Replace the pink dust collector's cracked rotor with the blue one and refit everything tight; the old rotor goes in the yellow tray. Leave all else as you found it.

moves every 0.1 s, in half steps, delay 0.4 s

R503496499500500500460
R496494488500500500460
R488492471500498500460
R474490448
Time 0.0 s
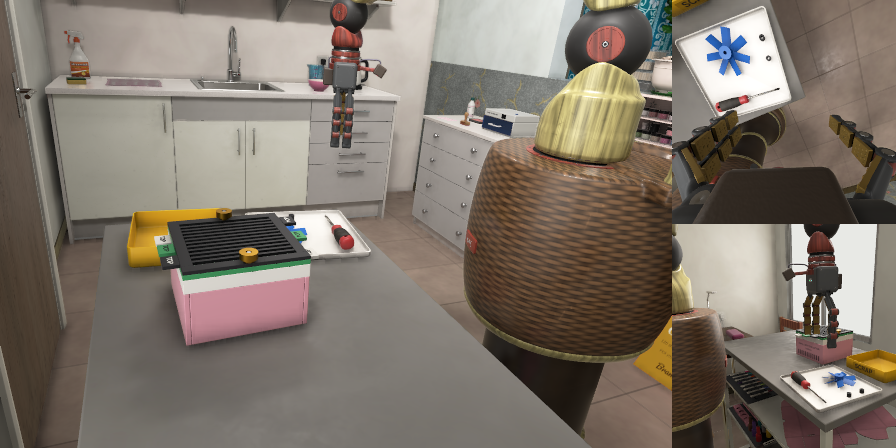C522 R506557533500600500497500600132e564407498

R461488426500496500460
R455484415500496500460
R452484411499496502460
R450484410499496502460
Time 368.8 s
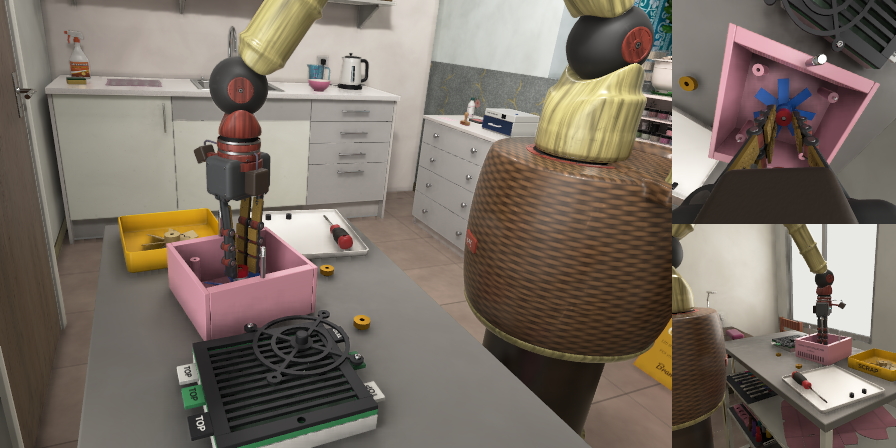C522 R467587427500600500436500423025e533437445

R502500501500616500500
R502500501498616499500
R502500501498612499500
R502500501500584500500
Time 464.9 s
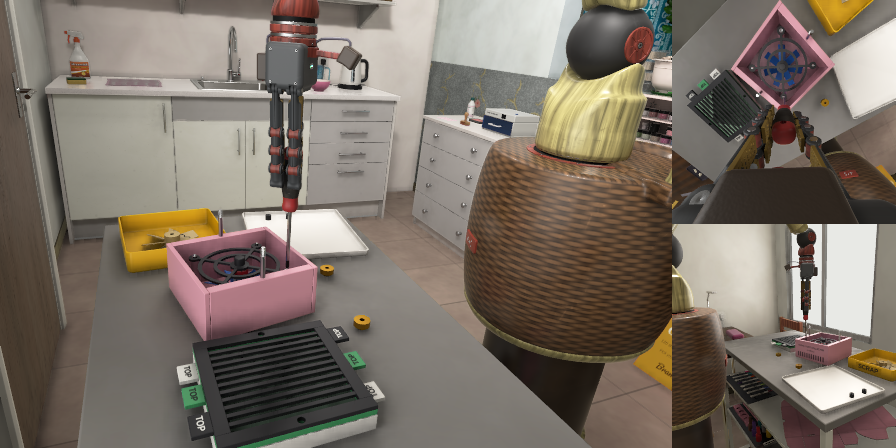C522 R487546424501600499518500598029e561406450

R503442503500516500500
R505432509500528500500
R505432519500534500500
R507446535500538500507
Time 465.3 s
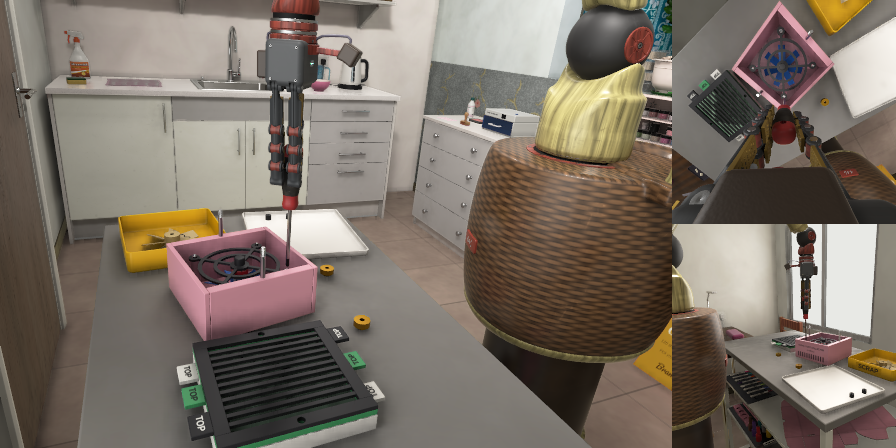C522 R486544424501600499519500598029e561406450

R509464558500540500500
R511482578502540501500
R515492595502542501500
R518500603502544501500
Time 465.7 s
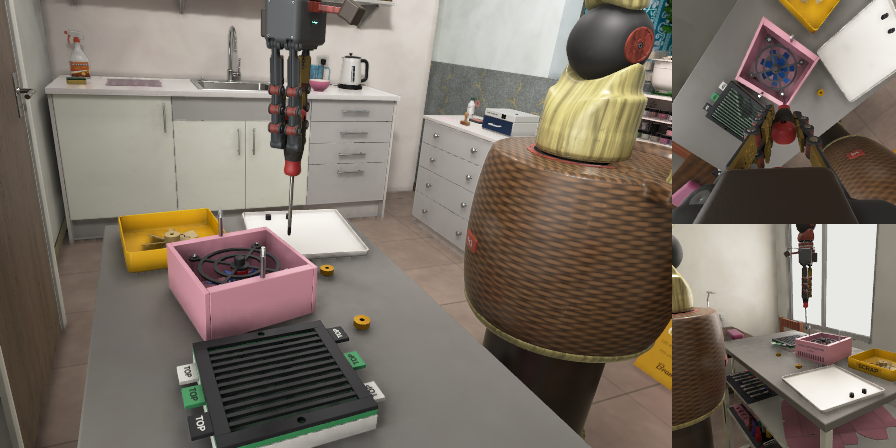C522 R487531427500600499540501592029e568400453

R522516604507538505500
R525530601513530510500
R528542596519524512500
R529548592523522514500
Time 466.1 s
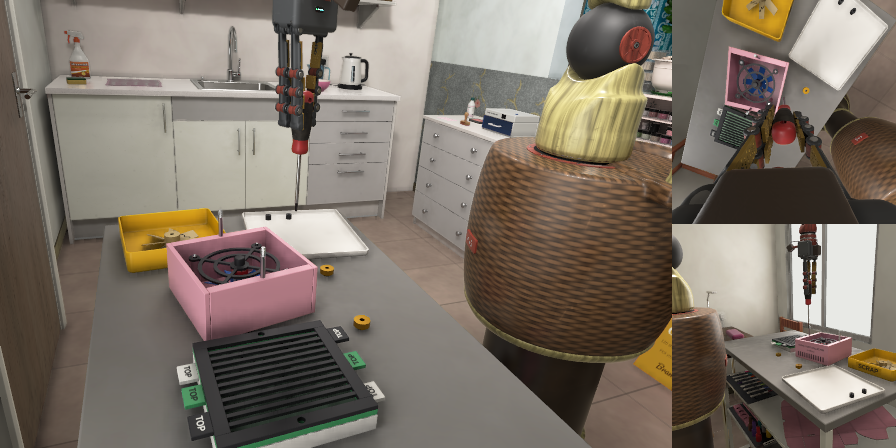C522 R489527444499600499566501575030e573397459

R527552591523520514500
R527552591523518512500
R529552592523518512500
R529552592523520512500
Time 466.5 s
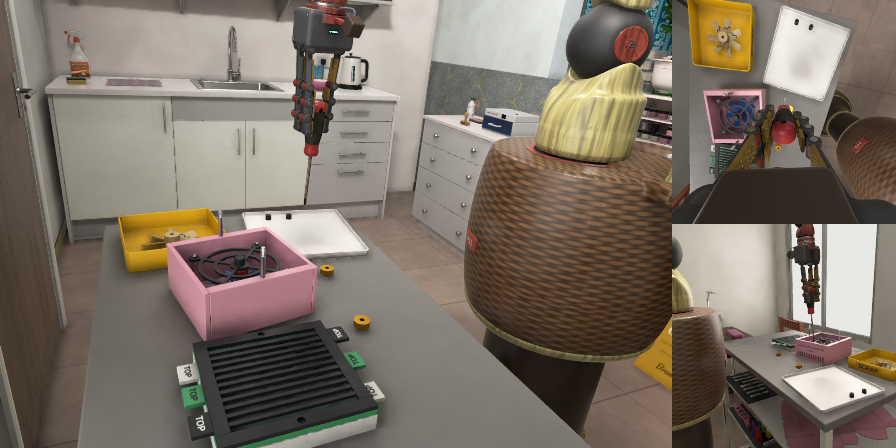C522 R493535466493599509581500558030e577396465

R529550592524520510500
R528550589522520509500
R527548582523518507500
R524546573521514507500
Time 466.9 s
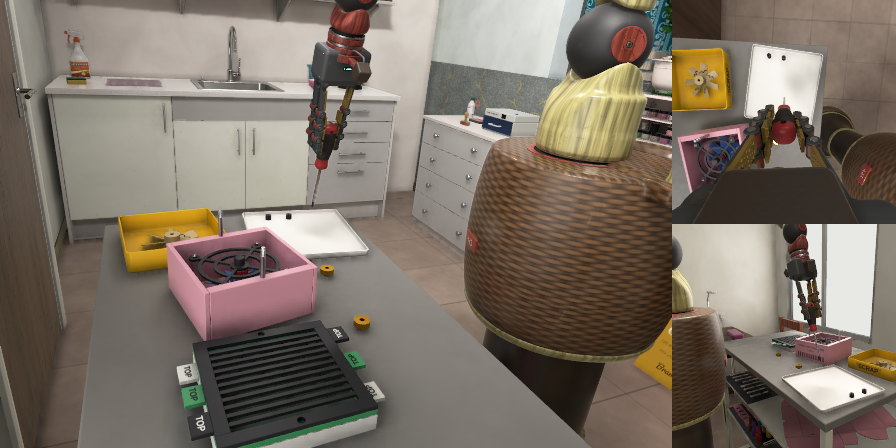C522 R499547486487596526589500545030e576400468

R516540550515510506500
R511534526507506503500
R506532507
R504532495498498499500
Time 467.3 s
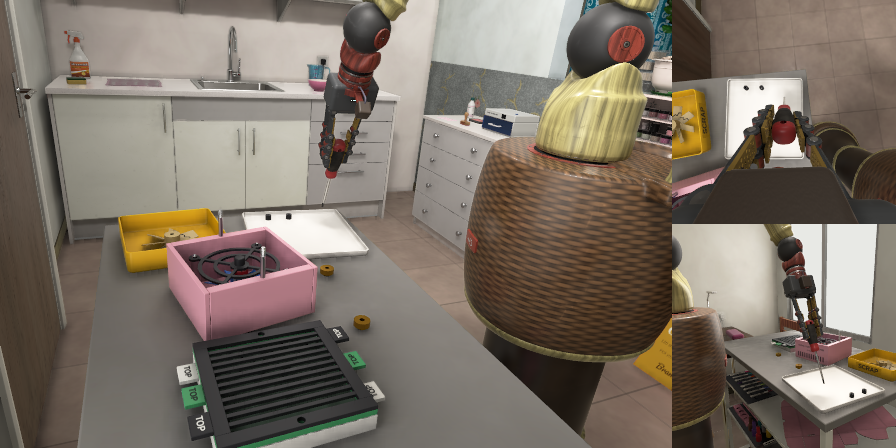C522 R504558505486589543595500531030e573409471

R508536480490498498500
R510538465482500497500
R512546460474500494500
R511552463471500492500
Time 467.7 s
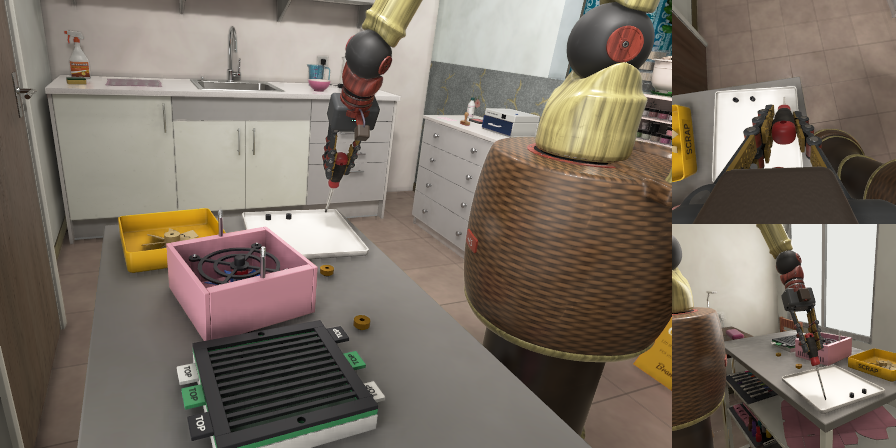C522 R505566510486587548596500527030e570416472

R510556471471500492500
R510560476471500492500
R508560480471500492500
R507558483473500493500
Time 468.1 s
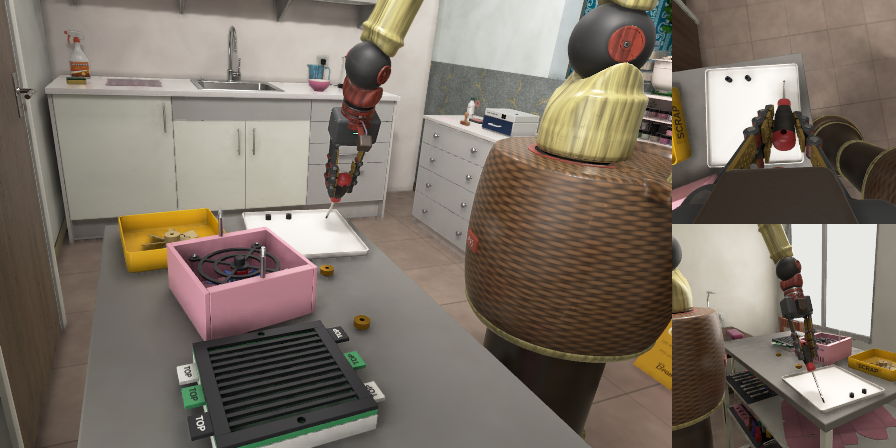C522 R508575502490593535596500528030e565418473

R504550491476500496500
R504540495479498498500e442526541
R503532499486498498500
R503526499490500498500
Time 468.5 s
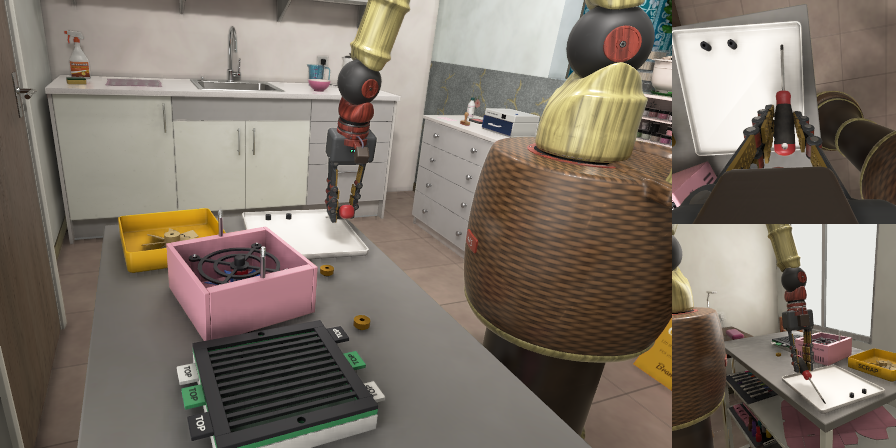C522 R509588497496599516596499527030e551421479

R503516499492500499500
hold
hold
R503498499500500500500
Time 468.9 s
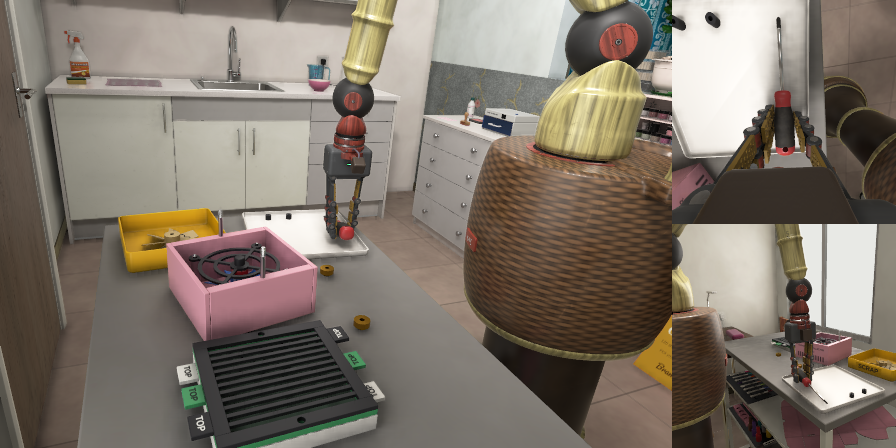C522 R509597496499600503596500528030e539426486

hold
hold
hold
hold
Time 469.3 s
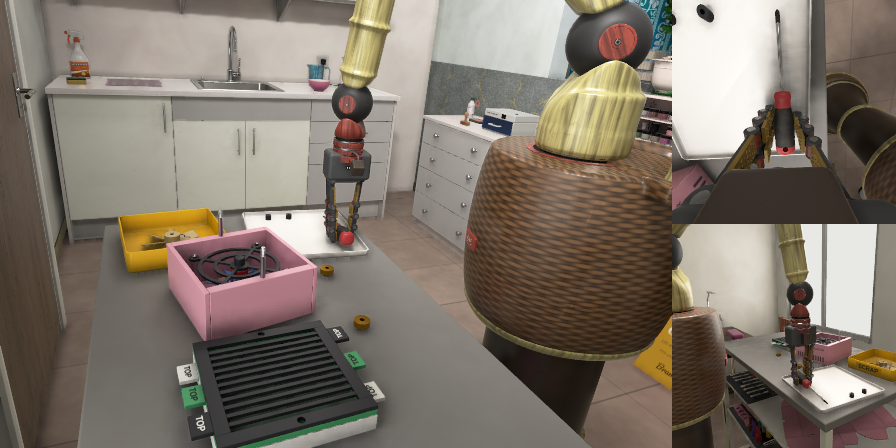C522 R510598496500600500596500528030e537428489

R501496498
R502496496
hold
hold
hold
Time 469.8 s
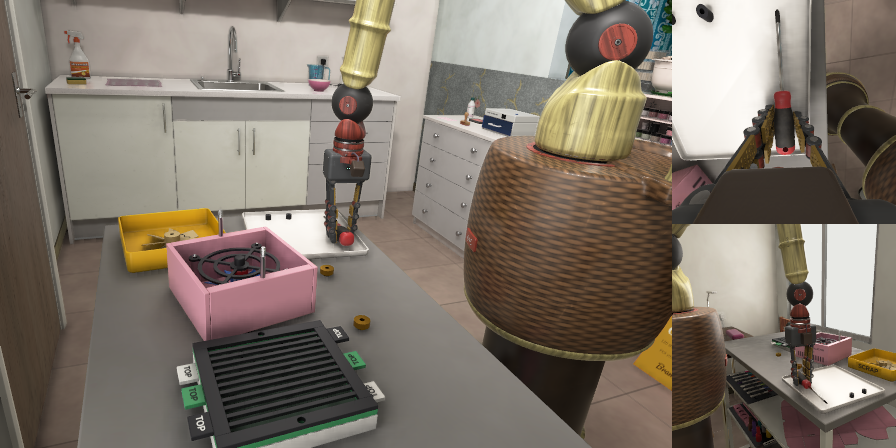C522 R510599495500600501596500528030e537428488

R502498501500500500514
hold
hold
hold
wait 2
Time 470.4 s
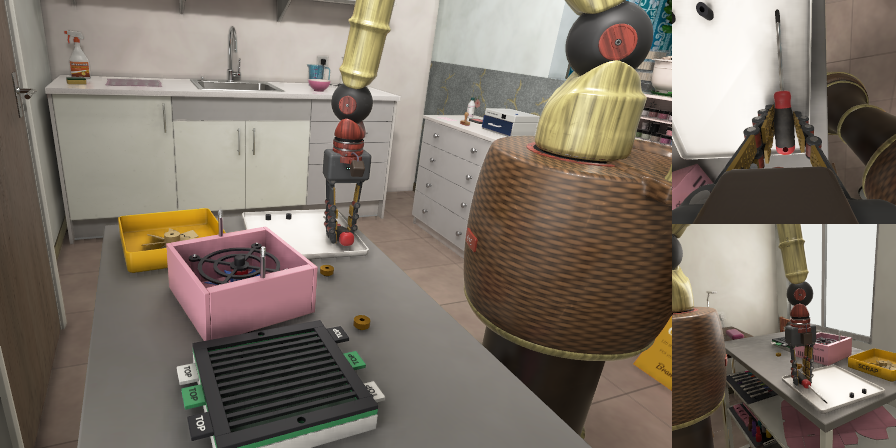C522 R510598495500600500596500528030e537428488

hold
hold
R503478499
R503454499500498500493
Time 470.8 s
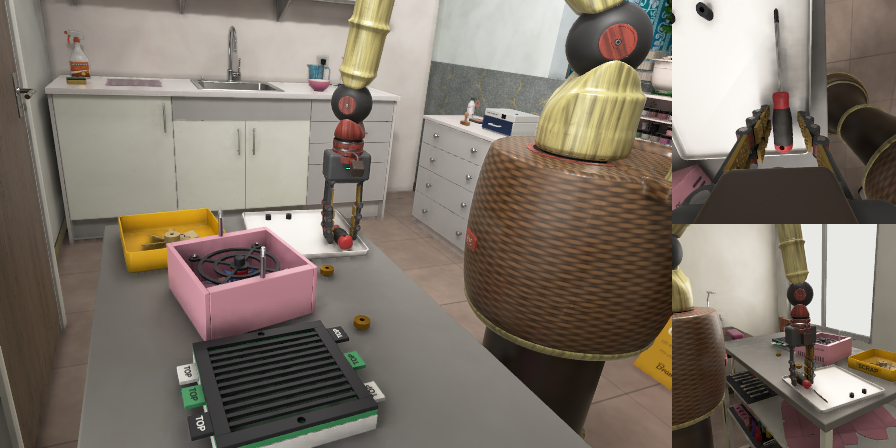C522 R510599495500600500596500528044e537428488

R501432498500490500500
R503418499500482500500
R503404499500476500500
R500398494502472501500
R502410479502470501500
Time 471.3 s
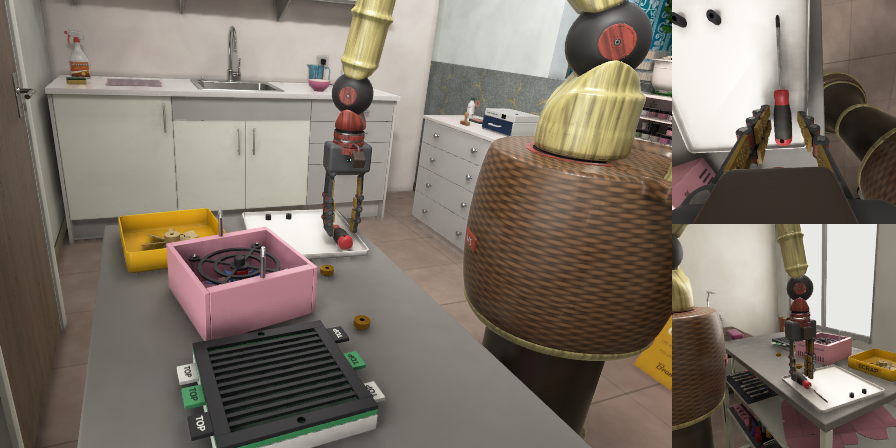C522 R510592495500600500596500529044e540424487

R506428466501470498500
R508450445501470498500
R507468425500470500500
R510484407500470500500
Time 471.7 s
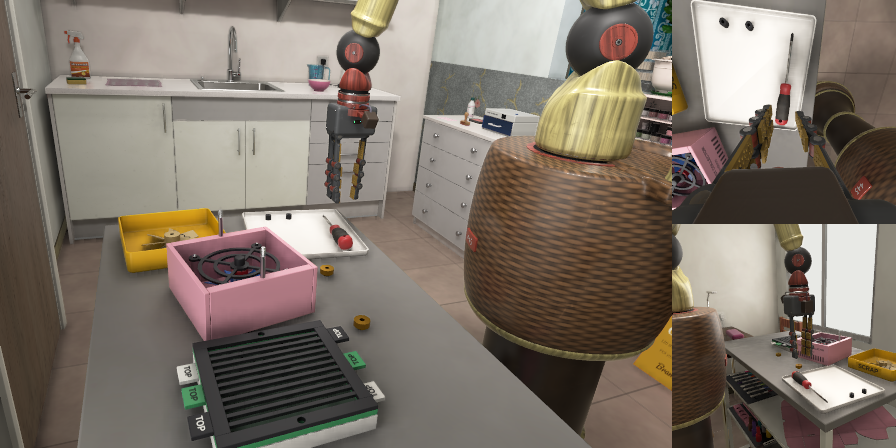C522 R510572494498600501588501547037e553410484

R510492396500470500500
R512496392500468500500
R513498391500468500500
R512498392497470501500
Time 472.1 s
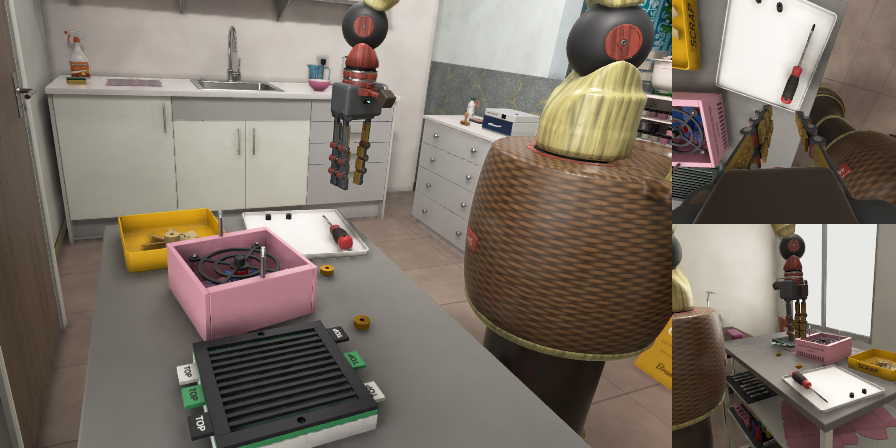C522 R511563481498600502576500565037e562402475

R512498392497470501500
R514498393497470501500
R512500392497470501500
R512500392497468501500
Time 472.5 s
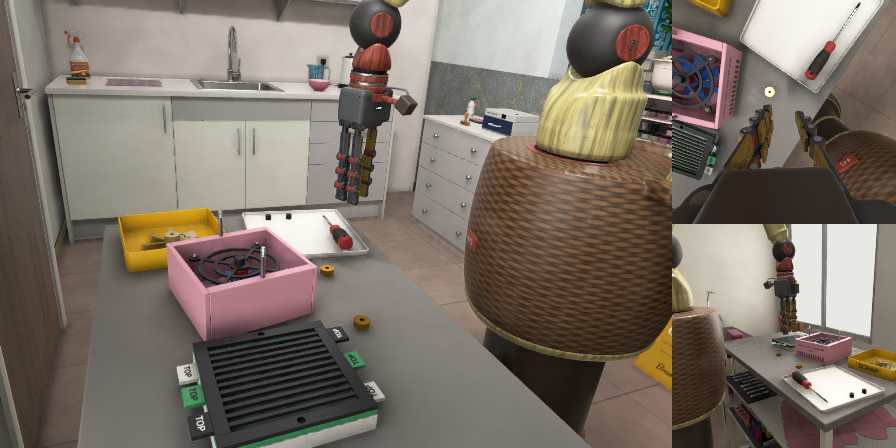C522 R514562457497600503558499581037e564400463

R514500393498468499500
R512498392498470499500
R512498392497470501500
R512498392497468501500
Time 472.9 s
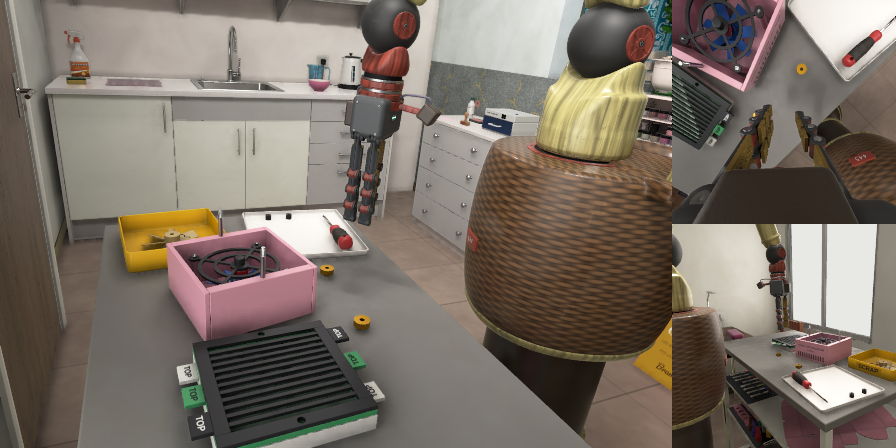C522 R516562434496600503539499592037e566401451

R512498392497468501500
R510498392496470500500
R511500394496470500500
R512506403497470501500
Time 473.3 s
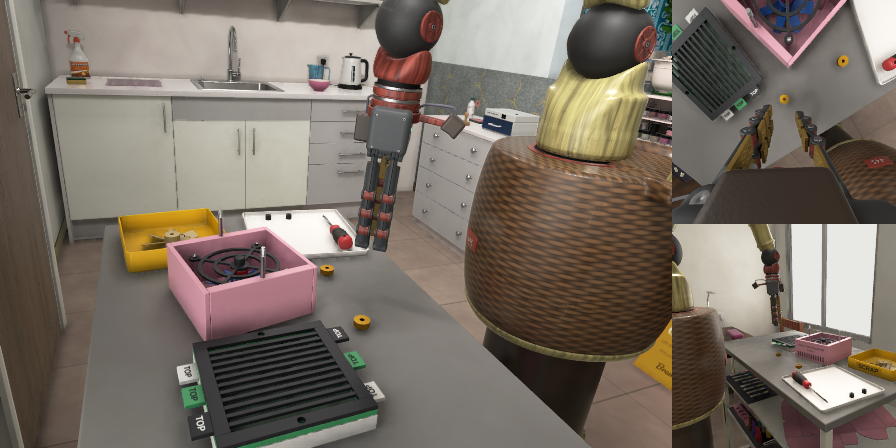C522 R519562410495600502516499599037e568403439

R511516416497470501500
R508532438497472501500
R506550459497474501500
R504572480497472501500
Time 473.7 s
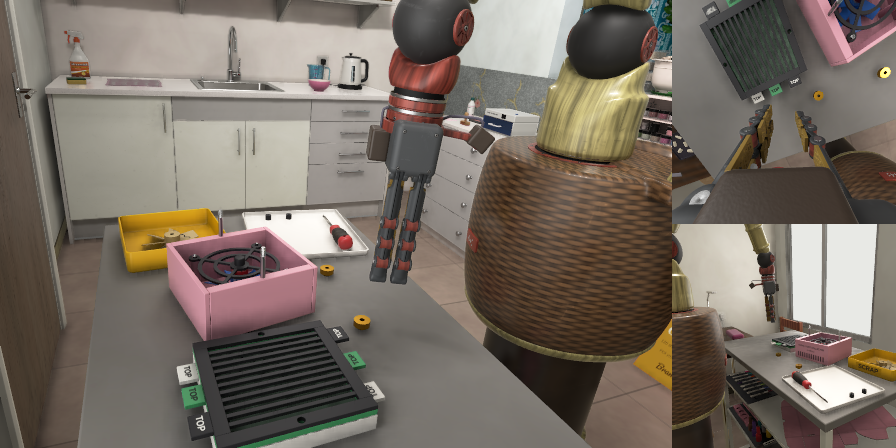C522 R522563387494600500493499600037e570406428

R503584493497472501500
R503574499497478501500
R502552501497486501500
R503526503499492502500
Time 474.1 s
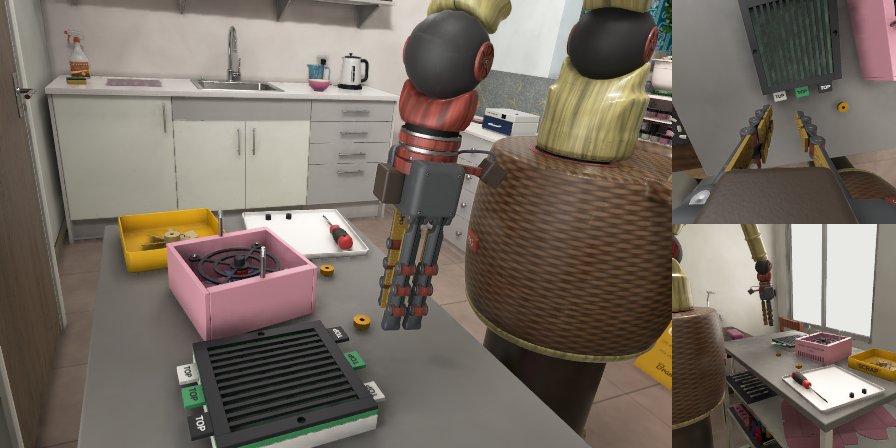C522 R524572374493600499472499596037e568412417

hold
hold
hold
hold
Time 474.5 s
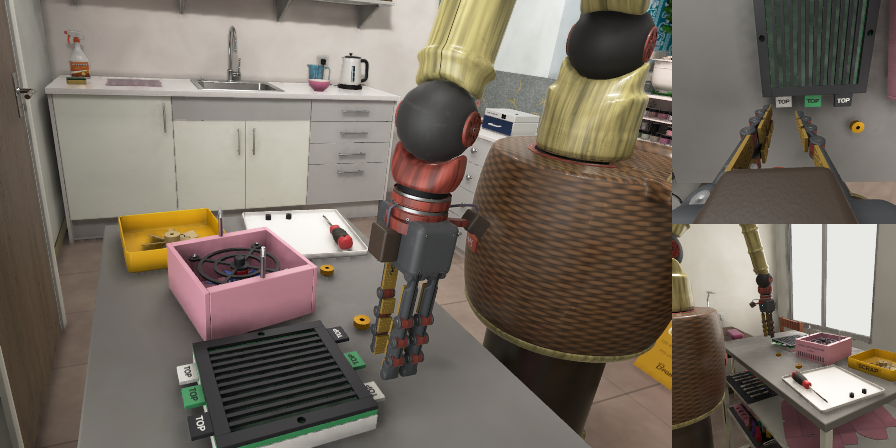C522 R524586373494600497459500591037e562423411

hold
R501496503
R500496504
R500496504
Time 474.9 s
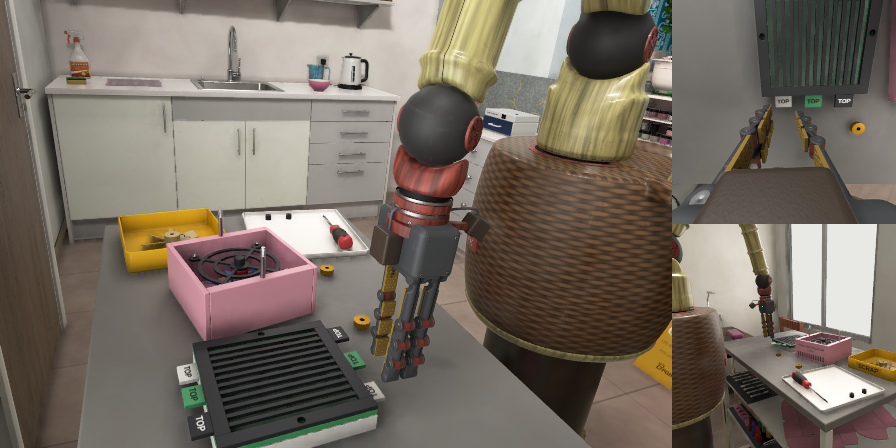C522 R524587374493600497458500591037e561424410

hold
hold
R502514501
R503530499498502499500
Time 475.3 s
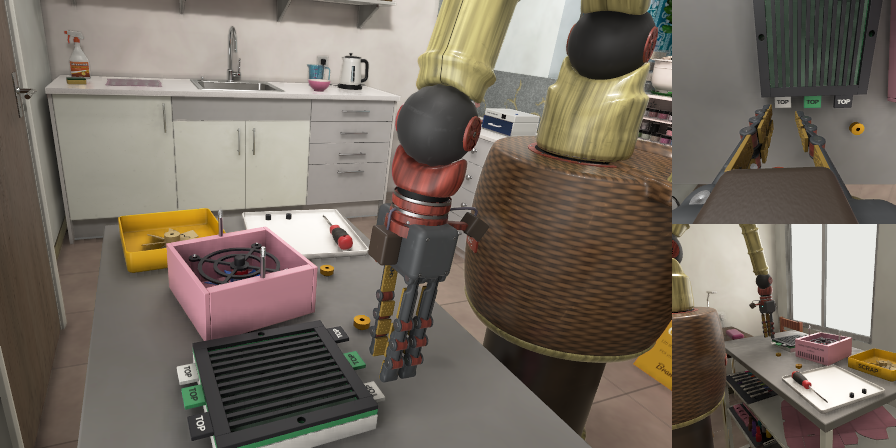C522 R523587374493600497458500591037e561424410

R503538499
R500534500
R499530502
R499524502
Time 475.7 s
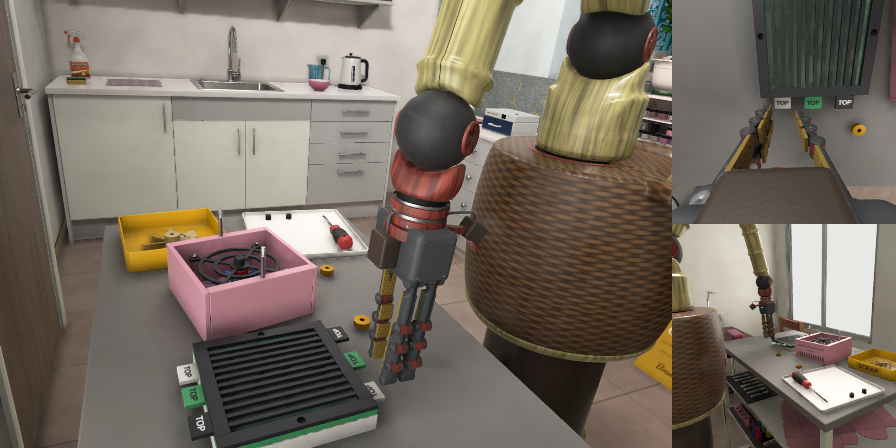C522 R523589374493600497458500591037e561425410

R496512500
R492504499
R494498498
hold
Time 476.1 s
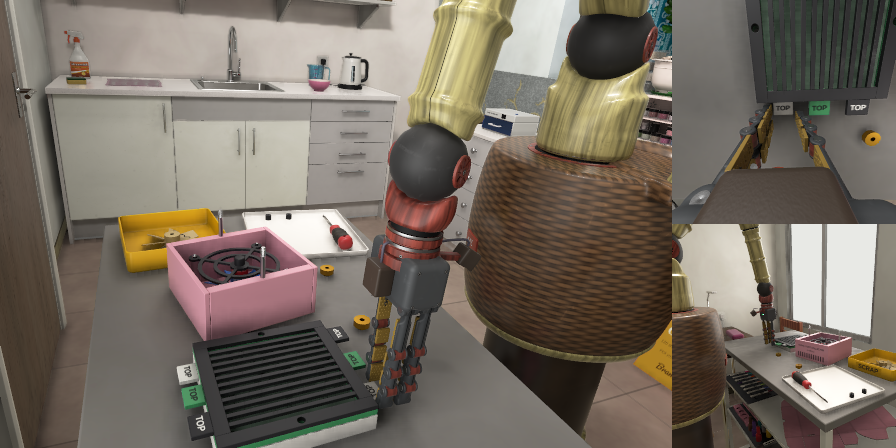C522 R523597373494600497459500591037e557431407

hold
R502496501500500500485
hold
R501496503
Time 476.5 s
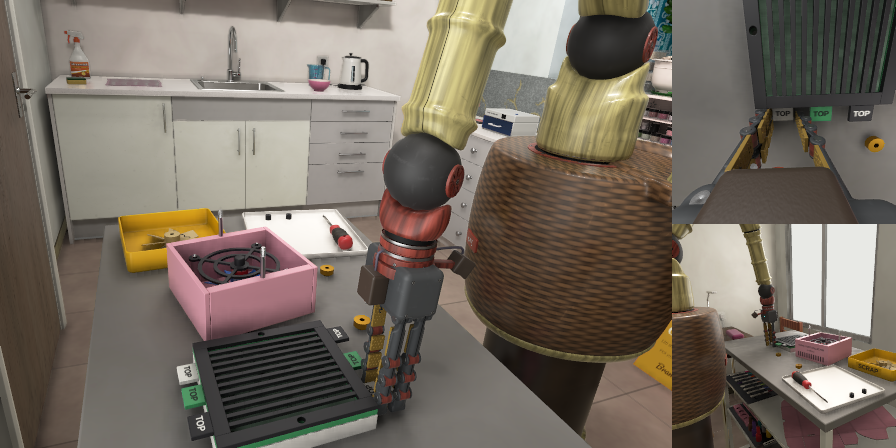C522 R522599373494600497459500591037e556434406

hold
hold
hold
hold
hold
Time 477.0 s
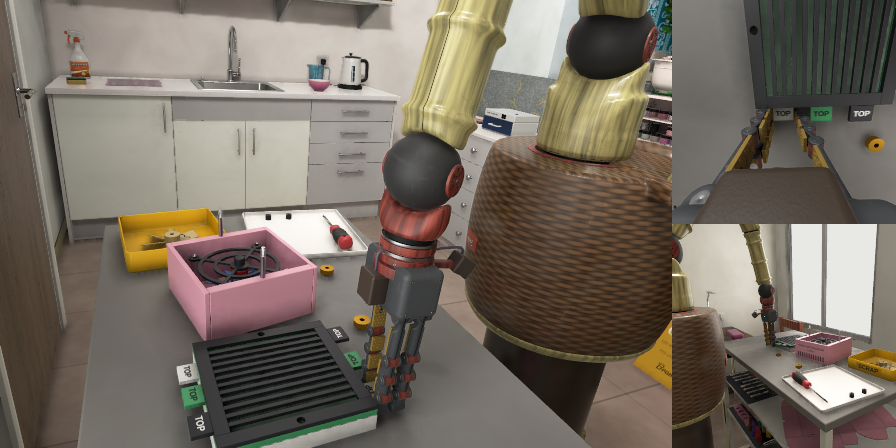C522 R522599373494600497459500591031e556434406

hold
hold
hold
hold
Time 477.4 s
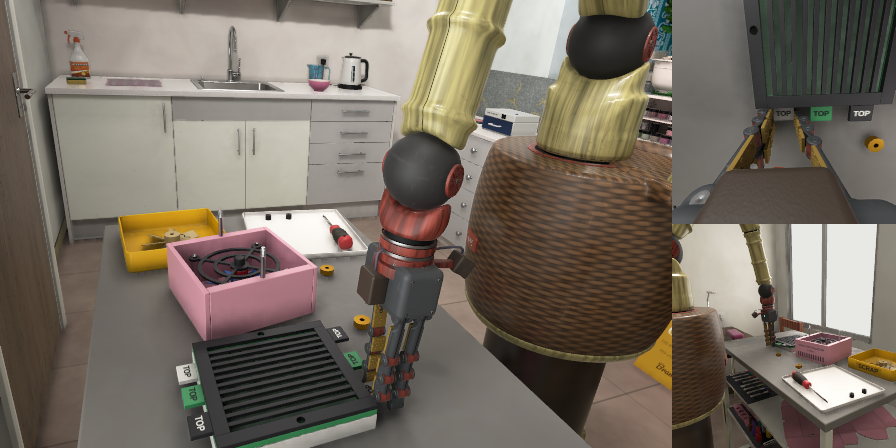C522 R522599373494600497459500591030e556434406

hold
R502488501501500503500
R502480501500498504500
R502464501
R501452503
R501432503
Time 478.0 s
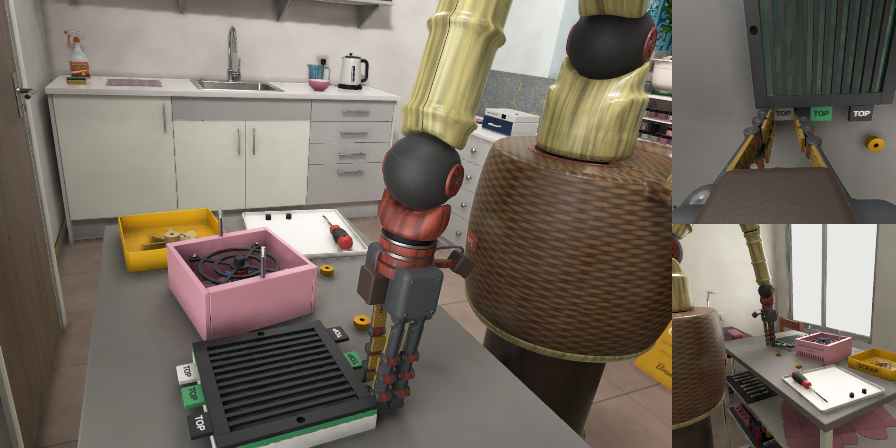C522 R522599373494600497459500591030e556434406

R501418503
R500410500
R502408501
R499412502
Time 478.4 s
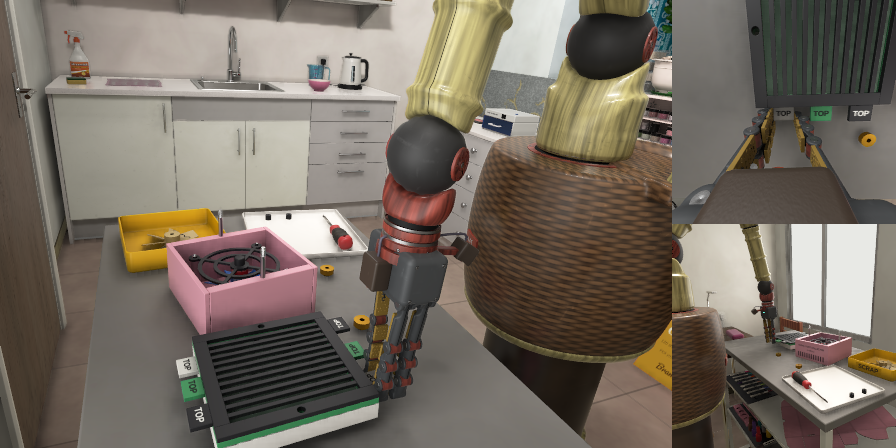C522 R522593373493600497458500591030e558429408

R498422504
R495438513
R491454527500498504500
R485472546500496504500
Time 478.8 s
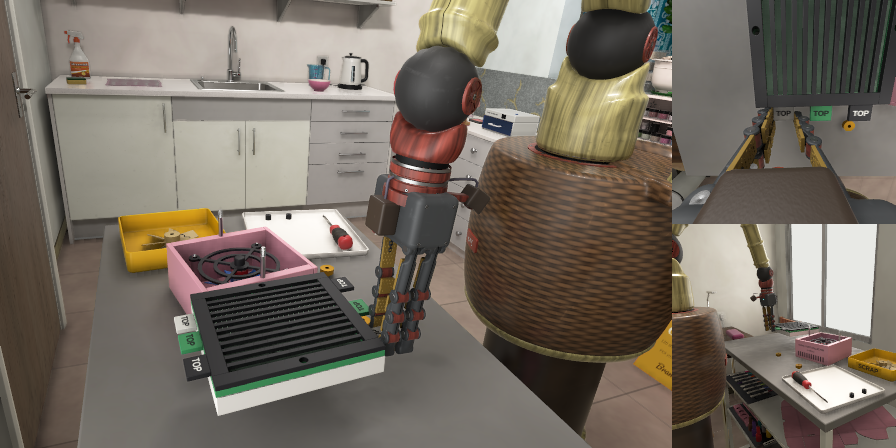C522 R522575373493600497458500591030e565416415

R479484561498494504500
R476492574501494503500
R471494581502496505500
R471496586502494505500
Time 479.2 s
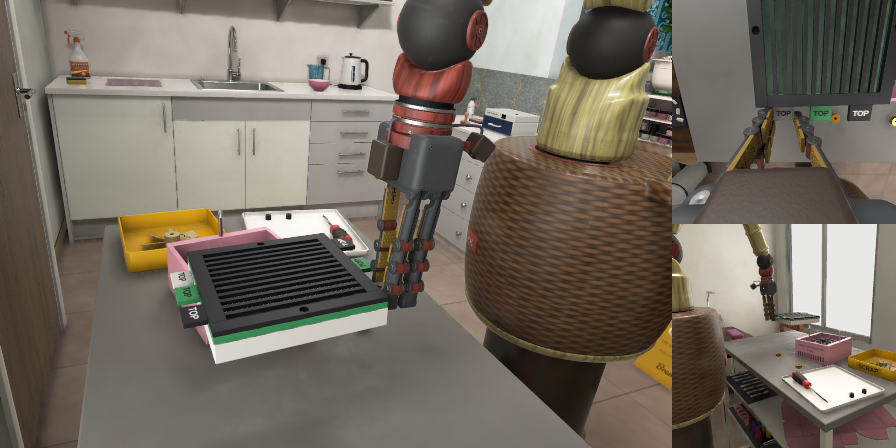C522 R521562375493600497458500591030e570408422

R471494586500494504500
R471494586501494503500
R471494586503494503500
R471494586502494505500
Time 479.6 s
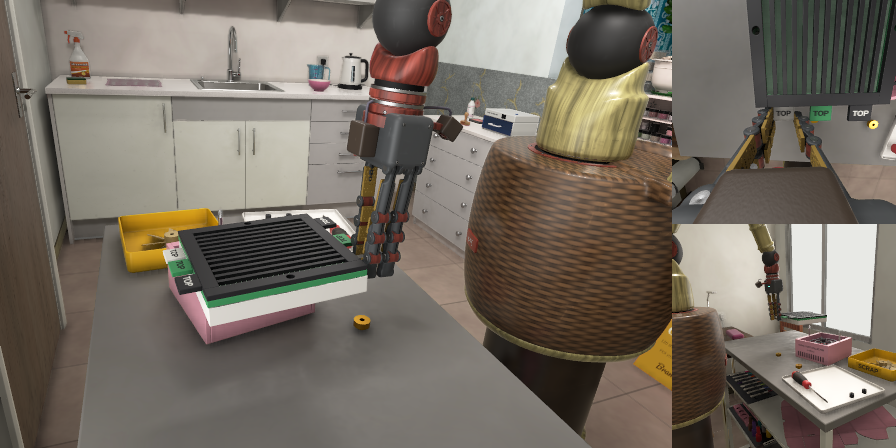C522 R515561390493600496454500589030e568406430

R471494586502494505500
R473494582500494504500
R473494576500494504500
R479496563502496505500
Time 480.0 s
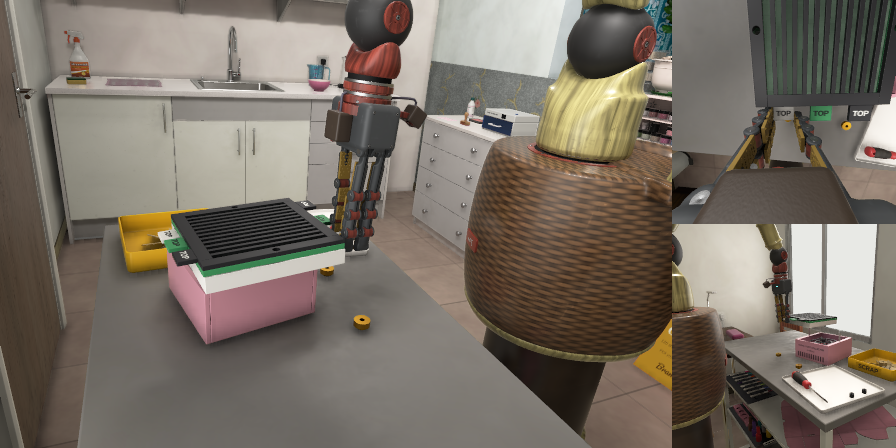C522 R508561408494600496449501586030e564405440

R485498548503496503500
R492504529
R496508516
R500504506
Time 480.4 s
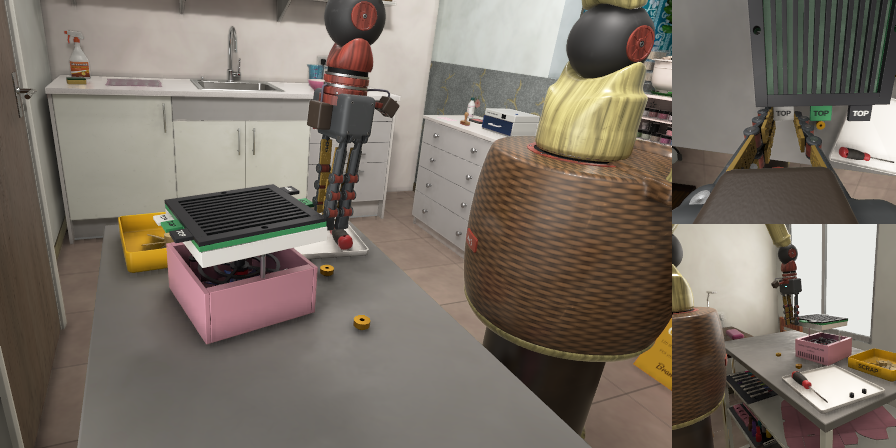C522 R501561425493600495445501583030e561405449

hold
R503496503
hold
hold
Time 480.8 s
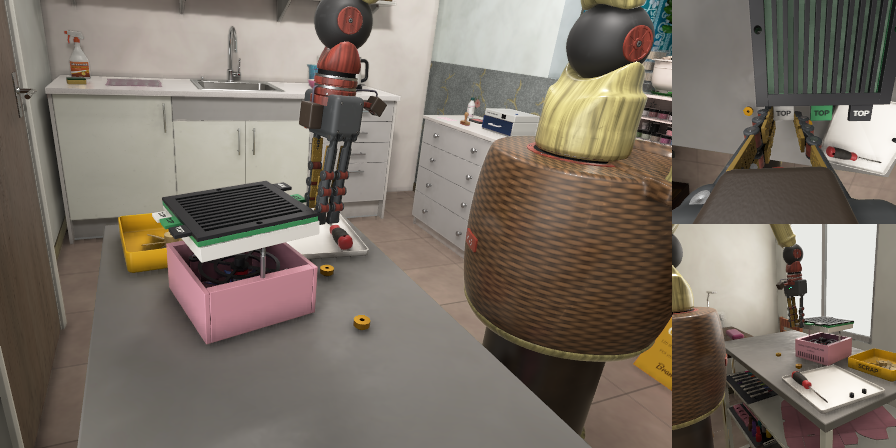C522 R498563432493600496443500582030e558406451

R502490501498500506500
R502486501497498507500
R504484495496498509500
R512488487
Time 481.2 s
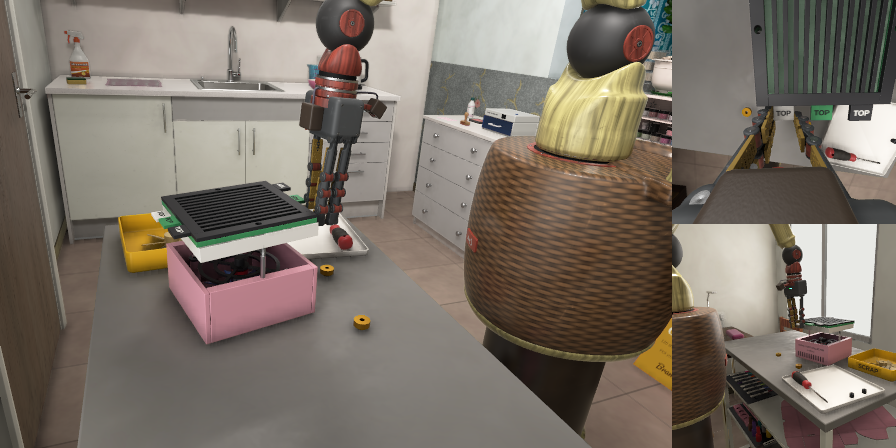C522 R498563433493600496443499582030e558406451

R519492475
R523494466
R529494460
R533494457
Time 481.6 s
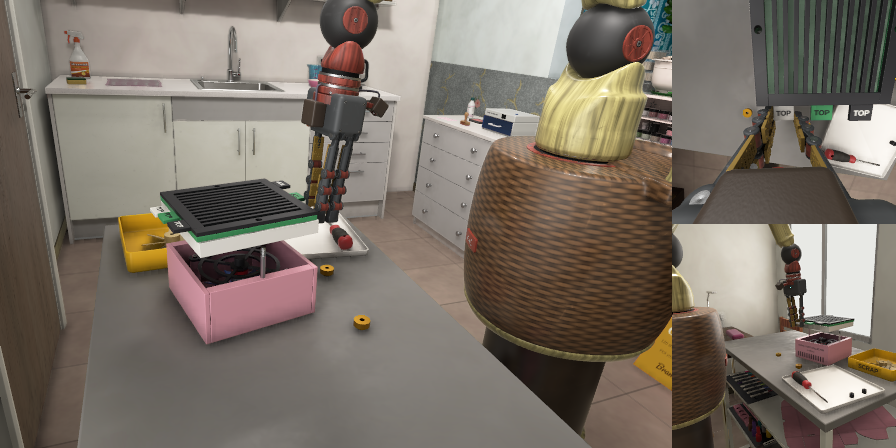C522 R498562432490599494442499582030e560405452

R536494454
R536494454
R534494454
R534496454498498504500
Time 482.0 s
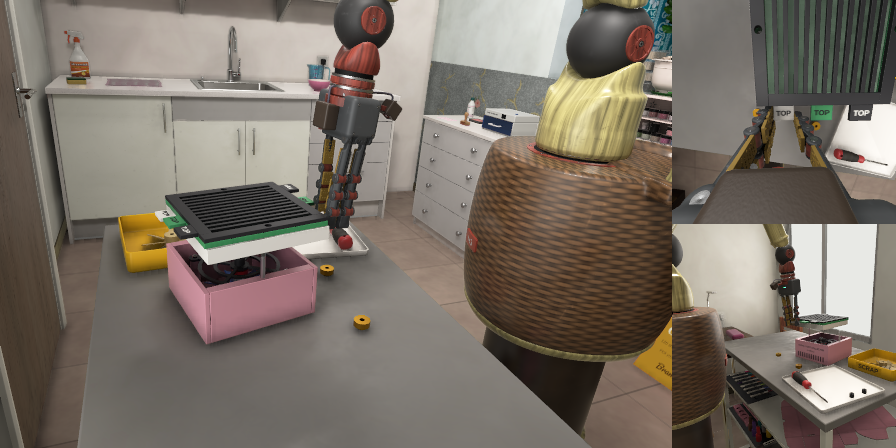C522 R503562425490599495442498582030e563404448

R534496454
R535494456
R535494456
R535494456
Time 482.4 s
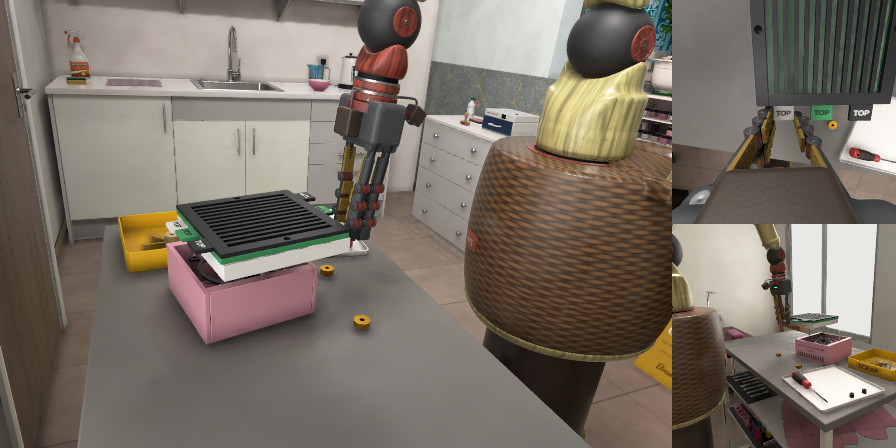C522 R510562415489599495442498582030e567403443

R534494454
R532496455
R529502462
R523510471
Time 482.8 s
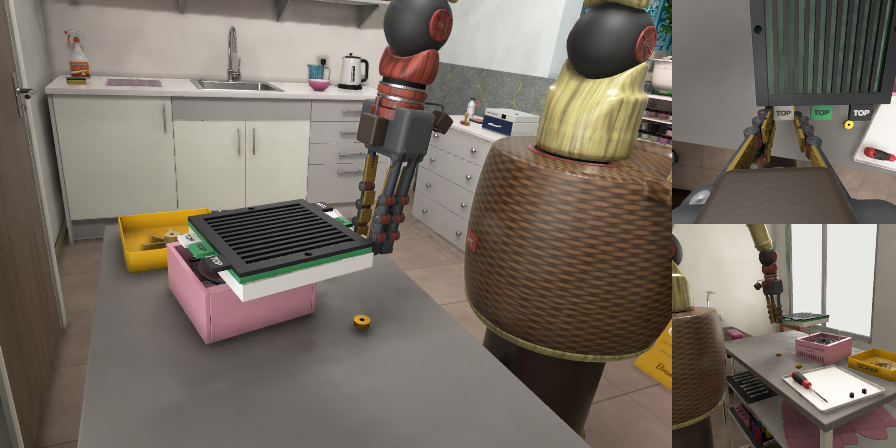C522 R518562404489599495442498581030e571403438

R515522485
R506530496
R501534503
R500534504
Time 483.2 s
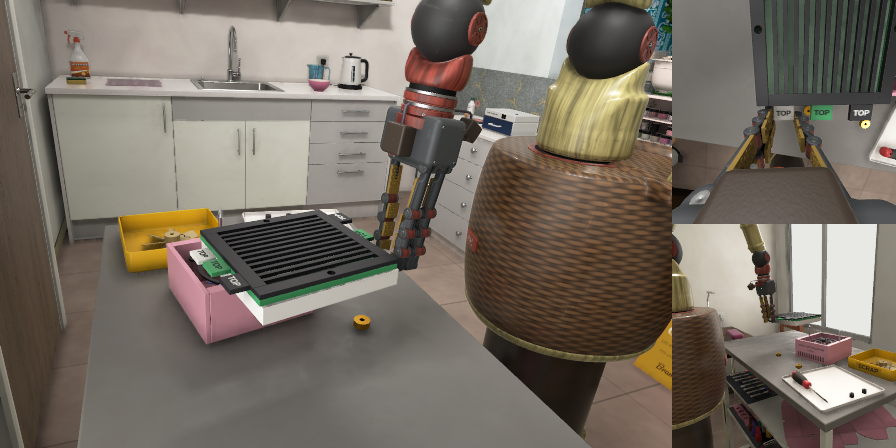C522 R525562394489599495442498581030e574403433

R501532503
R501532503
R501534503
R500534504
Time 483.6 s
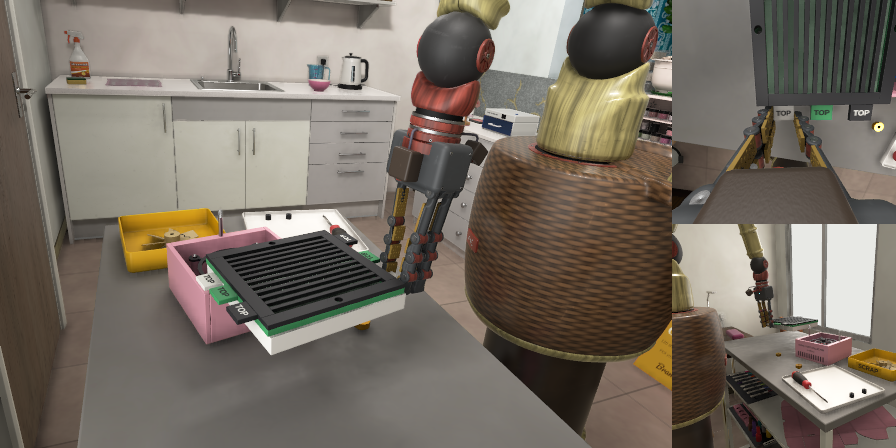C522 R527570392489599495442498581030e571408428

R500528504
R500524504
R498514506
R496504509
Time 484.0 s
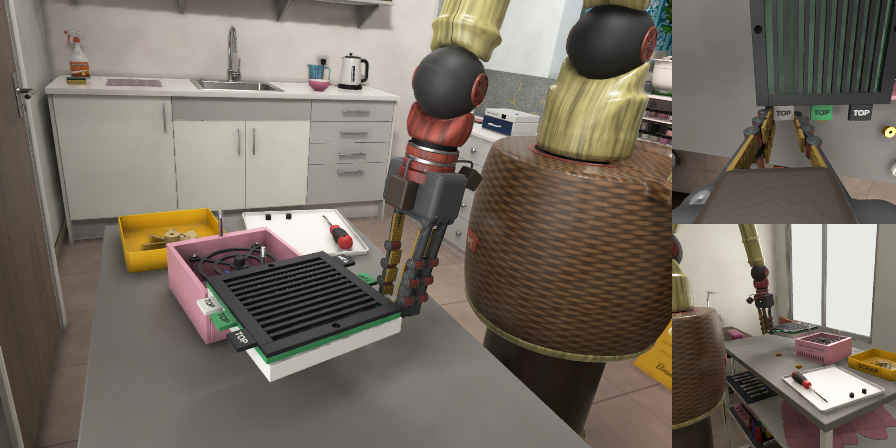C522 R527579392489599495442498581030e566414424

R496498509
R496494509
R497492507
R498492506
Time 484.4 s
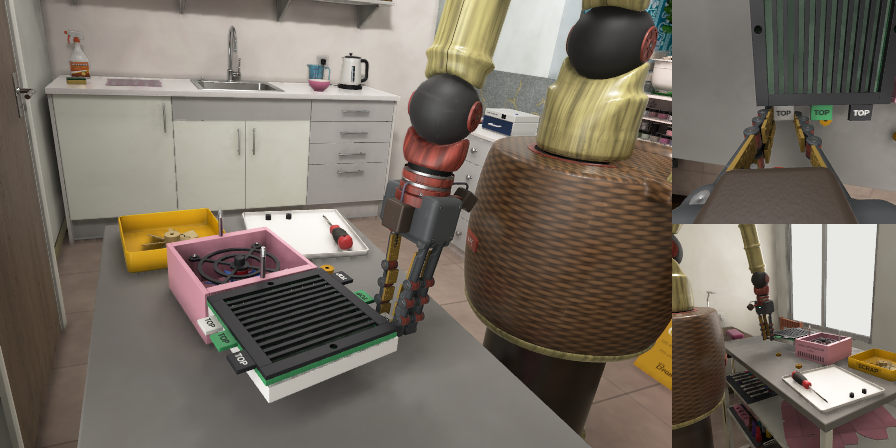C522 R526585392489599495442498581030e563419421

R498492506
R498492506
R498494506
R498494506
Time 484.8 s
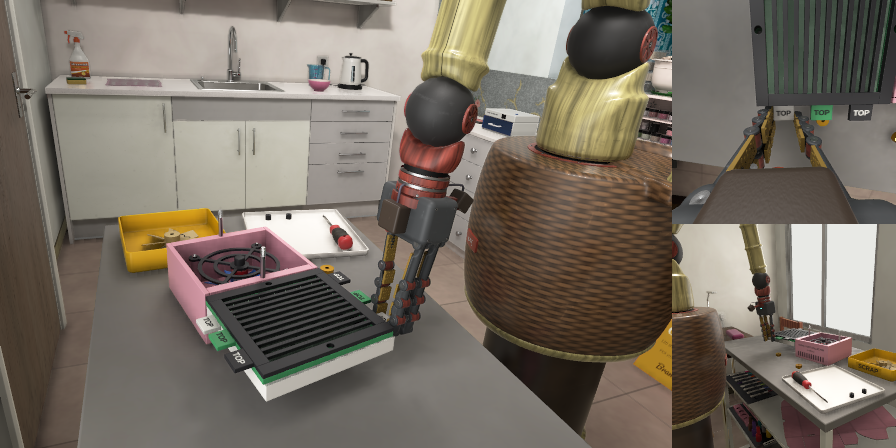C522 R525586394489599494442498581030e562419422

Re480496490
R498492506498502504500
hold
Re486500492
